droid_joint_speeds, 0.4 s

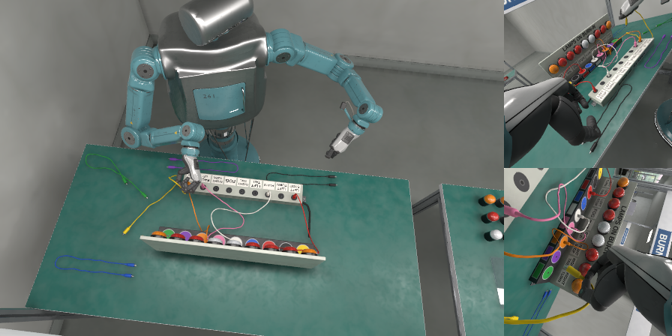R joints 25 26 -51 134 -29 -101 -13, 436 -211 198, 43 -75 -50, 85 53 -6, 0, tips 18 39 107, 19 52 108, 7 46 63. L joints 0 60 18 104 94 -83 -28, 376 394 190, -17 -20 -97, -77 64 0, 10, tips 17 -29 106, 17 -65 108, 6 -43 74. Torso joints 352. Base. Camera 880 -64 1293, -40 11 -91, 20 98 3

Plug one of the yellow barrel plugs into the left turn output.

[0.00, 0.01, 0.00, 0.00, 0.00, 0.00, 0.00, 1.00, 0.000, 0.000, 0.000, 0.000, 0.000, 0.000, 0.000, 0.000, 0.000, 0.00, 0.00, 0.00, 0.01, 0.00, 0.00, 0.01, 0.89, 0.000, 0.000, 0.000, 0.000, 0.000, 0.000, 0.000, 0.000, 0.000, 0.000, 0.024, 0.159, 0.205]
